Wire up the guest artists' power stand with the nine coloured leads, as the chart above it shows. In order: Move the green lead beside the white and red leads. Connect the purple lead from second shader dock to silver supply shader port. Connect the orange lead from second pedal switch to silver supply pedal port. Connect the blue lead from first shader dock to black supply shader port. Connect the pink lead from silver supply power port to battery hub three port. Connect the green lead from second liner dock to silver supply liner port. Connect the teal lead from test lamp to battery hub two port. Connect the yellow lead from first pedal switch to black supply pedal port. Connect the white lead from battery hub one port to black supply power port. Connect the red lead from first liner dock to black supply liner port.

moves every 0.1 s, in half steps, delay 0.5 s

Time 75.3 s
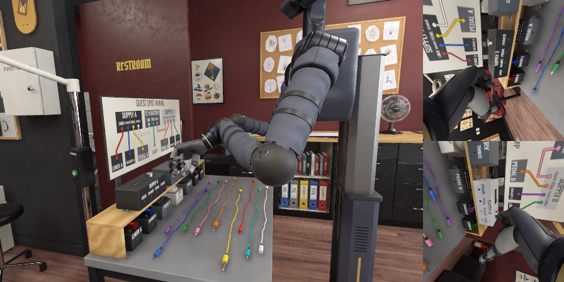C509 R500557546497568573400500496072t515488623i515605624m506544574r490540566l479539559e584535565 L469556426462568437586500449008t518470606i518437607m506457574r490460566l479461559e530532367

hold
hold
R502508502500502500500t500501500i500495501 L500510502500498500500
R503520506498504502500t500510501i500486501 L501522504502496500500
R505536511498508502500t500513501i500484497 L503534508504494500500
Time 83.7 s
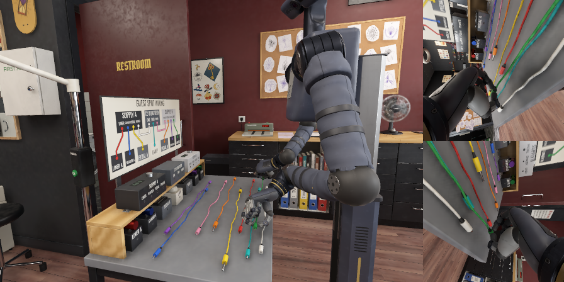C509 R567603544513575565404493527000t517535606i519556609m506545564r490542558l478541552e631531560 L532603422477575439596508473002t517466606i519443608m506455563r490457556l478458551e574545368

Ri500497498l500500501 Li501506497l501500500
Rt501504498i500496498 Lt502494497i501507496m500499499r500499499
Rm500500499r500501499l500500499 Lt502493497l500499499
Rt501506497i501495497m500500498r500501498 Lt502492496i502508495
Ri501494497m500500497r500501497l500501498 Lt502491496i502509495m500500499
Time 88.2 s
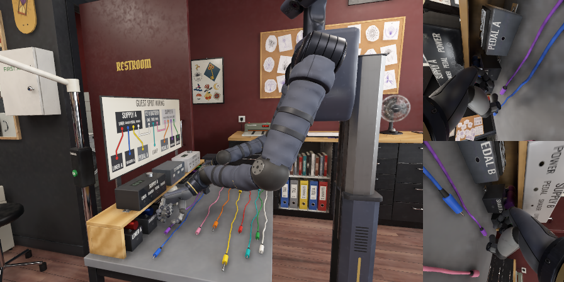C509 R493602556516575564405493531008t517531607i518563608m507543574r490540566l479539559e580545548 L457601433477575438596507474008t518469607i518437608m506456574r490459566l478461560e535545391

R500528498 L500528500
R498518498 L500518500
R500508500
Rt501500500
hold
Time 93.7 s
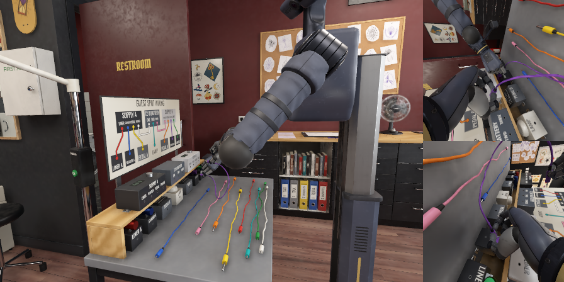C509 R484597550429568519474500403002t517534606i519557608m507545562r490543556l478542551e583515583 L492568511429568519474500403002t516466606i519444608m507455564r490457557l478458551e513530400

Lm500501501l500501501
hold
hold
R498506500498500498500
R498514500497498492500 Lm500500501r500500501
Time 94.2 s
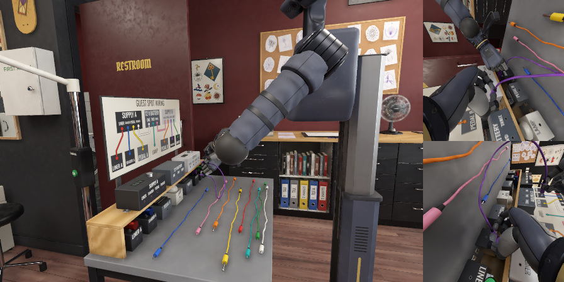C509 R484597550430568519474500404002t517534606i519557608m507545563r490543556l478542551e583515583 L488569513430568519473500404002t516466606i518443608m507455564r490458557l479458552e512529401

R496524500496498485500
R494530501494498483500 Ll501500501
R494526501496498485500
R494518501497500490500t500505498i501495497r500500501
R492508501499500494500t500509496i501491495l501500501
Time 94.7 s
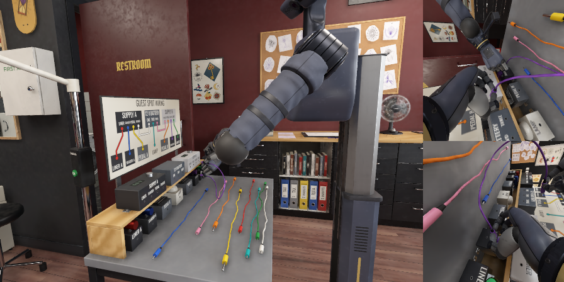C509 R484598550431570518474500403002t517534606i519557608m507545563r490543556l478542551e582515583 L488569513430568519474500404001t516466607i518444608m507456565r490458558l478459552e512529401

R490502503t501511495i502489494
R488498502t501511494i502489493
R490498503t501512494i502488493r500500499l500500499
Rt501515492i501486491
Rt502518490i504484490m500500499
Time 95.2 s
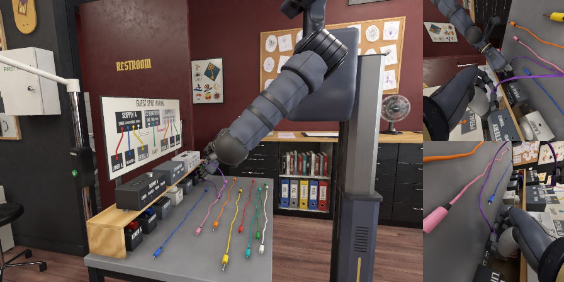C509 R482604550439578515475499403002t517534606i519557608m507545563r490543556l478541551e574514581 L488569513430568519474500404001t516466607i518444608m507456566r490458559l479459553e512529401

Rt502520488i504482488
Rt502522486i504480486
Rt503525483i506477483
R489498505
R483498508502500500500
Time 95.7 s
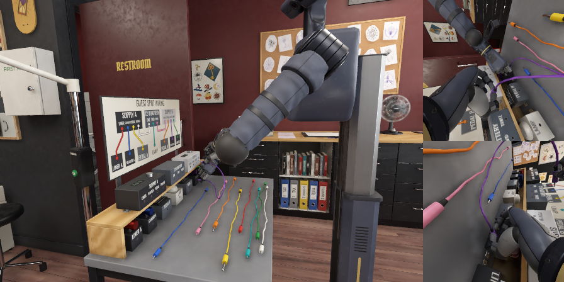C509 R481604550439578515475499403002t518534606i519556608m507545563r490543556l478541551e572514580 L488569513430568519473500404001t516466607i518444608m507456566r490458559l479459553e512529401

R483498506515500496500
R487500504525502493500
R488500502529502494500
R487500504527500493500
R489498507508500499500
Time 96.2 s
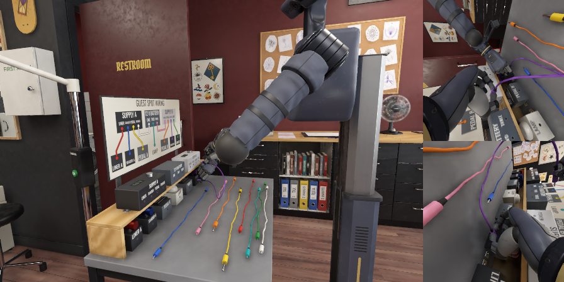C509 R480604551440578515476500403002t518534607i518556608m507545562r490543556l478541551e571514580 L488569513430568519474500404001t516466607i518444608m507456566r490458559l479459553e512529401

R489498509485502504500
R491498511473502509500
R491496511469500510500t501526481i505479483
R489498511487500506500
R487500506512502499500
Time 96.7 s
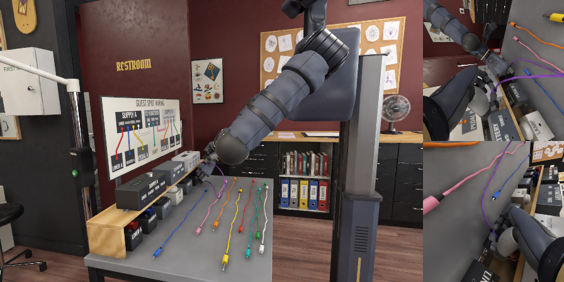C509 R480604550443577529476519405002t519534607i519556608m507545562r490543556l478541551e560503581 L488569513430568519474500404001t516466607i518444608m507456566r490458559l479459553e512529401

R488500502529502496500
R488500502531500494500
R487498504521500497500
R487498506498502502500
R487498508479502507500
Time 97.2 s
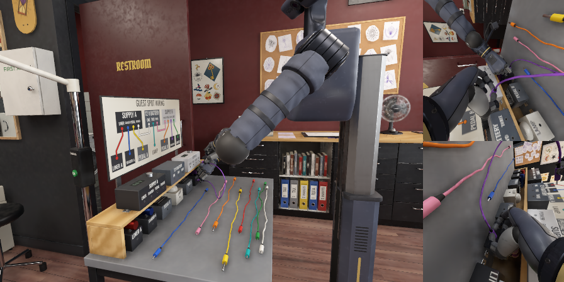C509 R479604551441578519476505403002t519534607i519556608m507545562r490543556l478541551e569512580 L489569513429568519474500404001t516466607i518444609m507456566r490458559l479459553e512529401

R489496511470500510500
R488498513472500511500
R487498510495502505500
R485498506520502500500
R483498504533500496500
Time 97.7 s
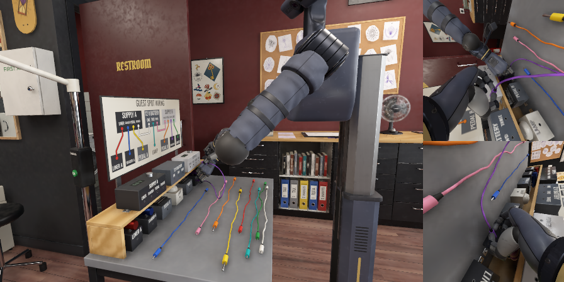C509 R479604551442578525476512404002t520534607i519555607m507545562r490543556l478541551e565508581 L488569513430568519473500404001t516466607i518444608m507456566r490458559l479459553e512529401

R483500504533500496500t500525481i505479485
R483498510523502497500
R484496512510502499500
hold
hold
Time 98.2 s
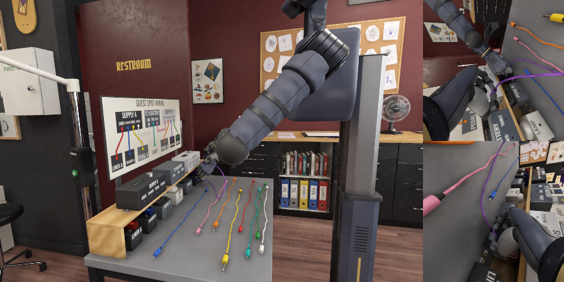C509 R479604551441576527476516404002t520534607i519555607m507545562r490543556l478541551e566509581 L489569513429568519474500404001t516466607i518444608m507456566r490458559l479459553e512529401

hold
R485498506496500503500
R485496506489502505500t500526480i505479485
R489496509481502506500
R489496509477500509500
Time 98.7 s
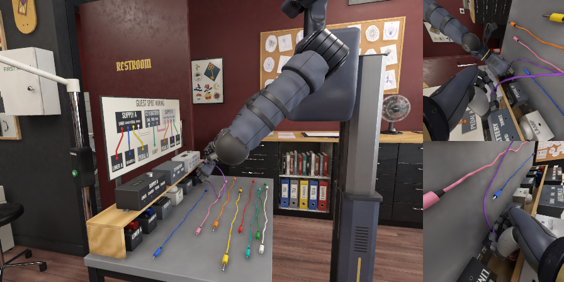C509 R479604551442575532476523406001t519534607i519556607m507545562r490543556l478541551e558502580 L488569513430568519474500404001t516466607i518444608m507456566r490458559l479459553e512529401

R489494511479500509500
R487494510485502506500
R487496508
R487496508498502504500
hold
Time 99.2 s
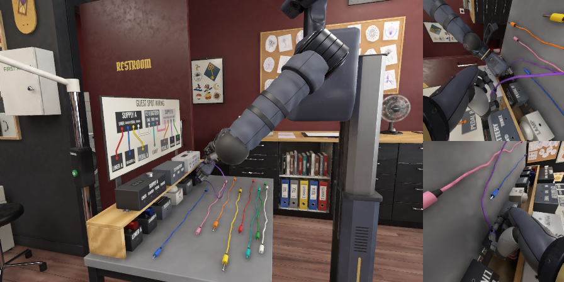C509 R478604551439576521476508403001t519535607i519556608m507545562r490543556l478541551e568512580 L489569513430568519473500404001t516466607i518444608m507456566r490458559l479459553e512529401

hold
R491496505t500520486i504482489
R496498503t499507496i501493497
R498498502t500499500i500501500
R500498500t500498500i500502500
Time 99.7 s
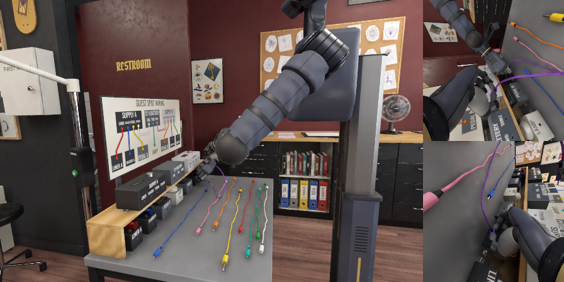C509 R478604551438576517476502403001t519535607i519556608m507545562r490543556l478541551e573516579 L488569513430568519474500404001t516466607i518444608m507456566r490458559l479459553e512529401

R502496498t501496500i500503500
R508490499t500495500i499504500
R518478500t499497500i499505500m500499505r500498504l500499504 L501500504
R533470508t499500500m500498507r500499504l500499503 L502500514
R550466518500504500500m500498507r500498507l501498506 L505500543
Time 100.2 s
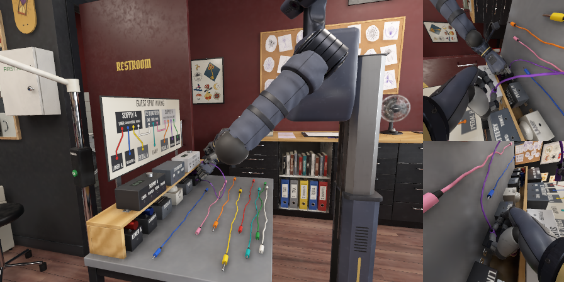C509 R478603551437576518475502403003t519533607i519557608m507545562r490543556l478541551e573516579 L488569513430568519474500404001t516466607i518444608m507456566r490458559l479459553e512529401

R565466530500510502500m500500506l501500503 L507500573
R569468541499520506500t499501499m500500505r500501503l500500503 L510500598t501496498
R568472549499530508500r500500502l500500502 L509500606i501505497
R560478556499536508500t500501500r500500502 L504500599t501495498m500499499r499500499l500500499e508480600
R553484563499536508500 L494502582t500494497i501506496m500499498r499499498l500499498e497464586
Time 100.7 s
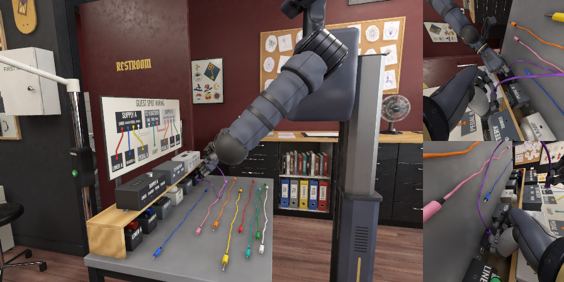C509 R485597553437576519474502404008t518530607i518563608m507543569r490541561l478540555e579510585 L488569517430568519474500404001t516466607i518444608m507456566r490458559l479459553e512530405

R550486569499536508500l501500501 L480506560t501493497i502507496e496466566
R549486573499538508500 L471508543t501493496m500500498e500476546
R548486570499538510500r500499501 L472508527i501508495e502484532
R548488568501538510500 L480504518i500507496r500500499
R541490558501532506500 L489502509t501494497l500500499
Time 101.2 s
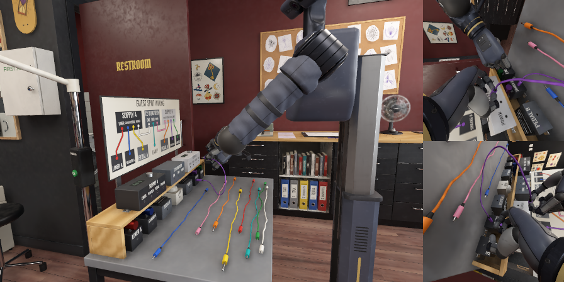C509 R502591567440572534449499414007t517531607i518563608m507543574r490541565l478540559e602506589 L490570542430568519474500404002t516466606i518444608m507455565r490458558l479459552e514526431

R529492542500522504500 Lt501496498i501505497
R513496522500512504500 Lt501497499i501504498m500500501r500500501l500500501
Lm500500502
Lr500500502l501501502
Lm500500502
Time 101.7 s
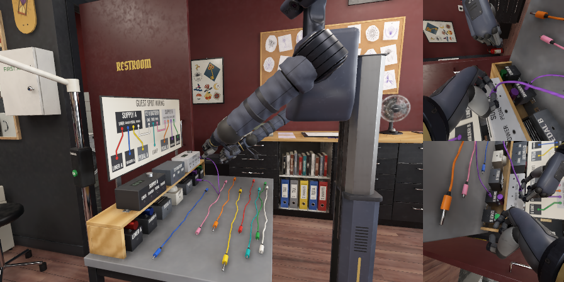C509 R515587586449569552425494435007t518531607i518563608m507543574r490540566l479540559e622510583 L484571550430568519474500404002t516466606i518443608m507455563r490457556l478458551e514522439

hold
hold
L500506500499500496500
L498512502497498490500
R500500500 L498520502496498483500
L498526504495498479500
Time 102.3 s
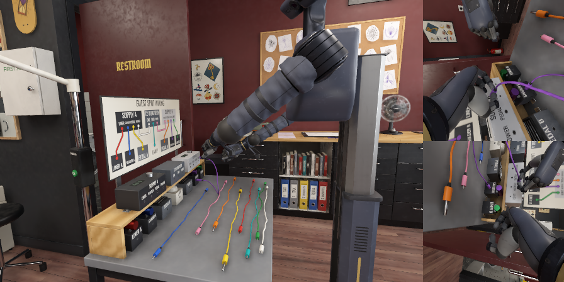C509 R517586588451568554421492439007t518531607i518563608m507543574r490540566l479540559e625511582 L484571550430568519473500404002t516466606i519444608m507455566r490458558l479459553e514522439

L496524503494500481500
L494518503496500483500t501496498i501505497m500501501r500501501l500500501
L492508503t501492496i501508495
L488500502t502488494i502512493m500500499r500500499l500500499
L488498501m500499498r500499498l500499498
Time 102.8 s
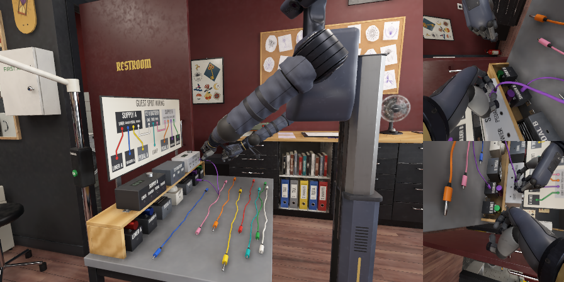C509 R517586588451568554421492439007t518531607i518563608m507543574r490540566l479540559e625511582 L483576550437576516475500403002t516466606i519444608m507455566r490458558l479459553e514520442

L490500501t502487493m500499498r500499498
L494500503t501485492i501514491m500500498r500499498
Lt502482490i502516489
Lt502480488i502518487m500500499
Lt503478486i503520485l500500499
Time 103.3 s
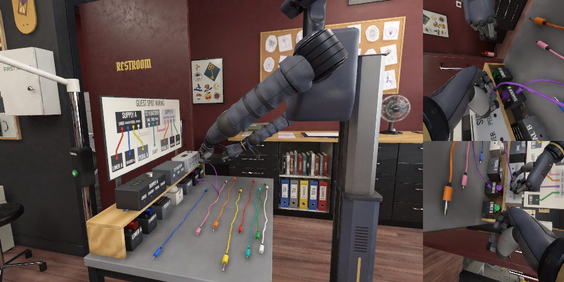C509 R517586588451568554421492439007t518531607i518563608m507543574r490540566l479540559e625511582 L481578551443581515475500403001t517466606i520444609m507456565r490458558l478459552e514517445

Lt504476484i505522483
L496500500t504475482i505523481
L488500501500500504500
L482500500501500506500
L484498500
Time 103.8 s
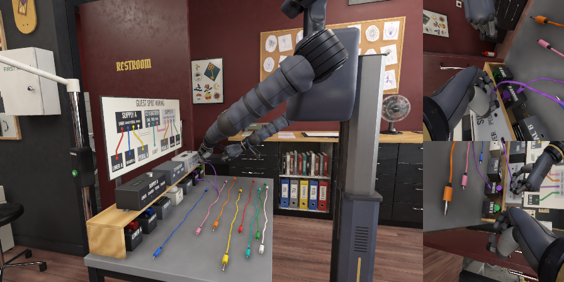C509 R517586588451568554421492439007t518531607i518563608m507543574r490540566l479540559e625511581 L481578551443581515475500403001t516466607i519444609m507455563r490457556l478458551e514516446

hold
L486500498510498497500
L486500496523498495500
L488500497529500494500
L488502497525500495500
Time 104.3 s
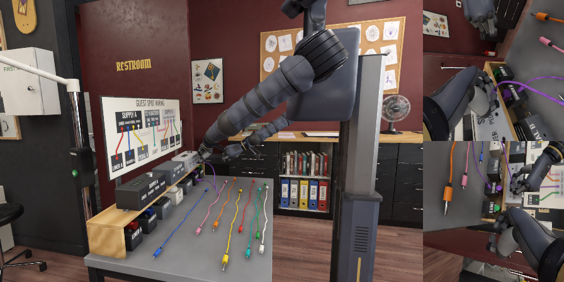C509 R517586588451568554421492439007t518531607i518563608m507543574r490540566l479540559e625511581 L480578551441579516475500403001t517466607i519444609m507455563r490457556l478458551e514516446

L488502499504500500500
L488502501481500506500
L488502502471500508500
L488502502473498509500
L486502498494498503500
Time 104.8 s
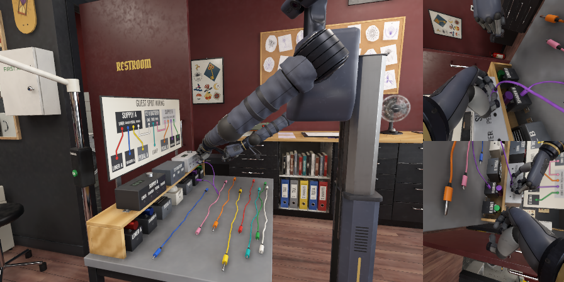C509 R517586588451568554421492439007t518531607i518563608m507543574r490540566l479540559e625511581 L479578551445578529475518405001t518466607i519444609m507455563r490457556l478458551e515521440

L486502496517500496500t501475481i505523482
L487502494529500494500
L486500496527500495500
L486502498506500503500
L486502500483498508500
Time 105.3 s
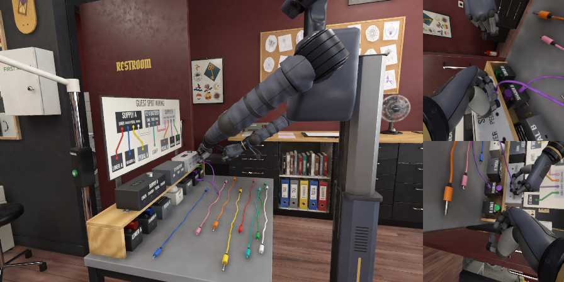C509 R517586589451568554421492439007t518531607i518563608m507543574r490540566l479540559e625511582 L479578552441579519475504403001t519466607i519444608m507455563r490457556l478458551e514517446

L486502502472498511500
L486502502472500511500e496466534
L484502500493500507500e495486509
L484500498518498500500e498514482
L486502496531498498500e508534467
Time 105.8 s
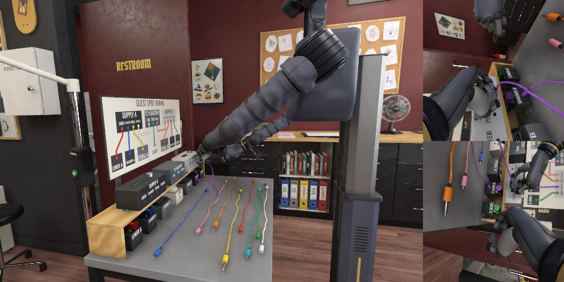C509 R517586588451568554421492439007t518531607i518563608m507543574r490540566l479540559e625511582 L479578552441578523475510404001t518466607i519444608m507455563r490457556l478458551e515521442

L486500496531500498500t501475481e514536469
L486500496518500498500e510524481
Le503508494
hold
hold
